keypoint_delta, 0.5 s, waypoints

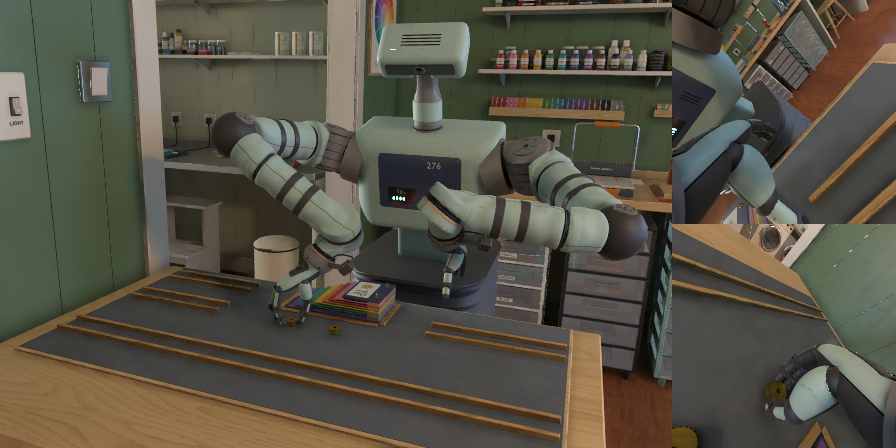R -79 465 1083, 0 100 0, -99 0 -12, 19, tips 13 24 104, 20 56 105, 5 56 105. L 230 392 1079, -3 100 4, -38 2 -92, 81, tips 13 25 94, 18 -104 95, 3 -104 96. Base. Camera 1267, 0 24 97, 100 -2 0

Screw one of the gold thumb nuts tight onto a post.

R500484499485500499514500502t500505499i500497499m500497499 L500500500500500500500500500t500500500i500500500m500500500 B500500500
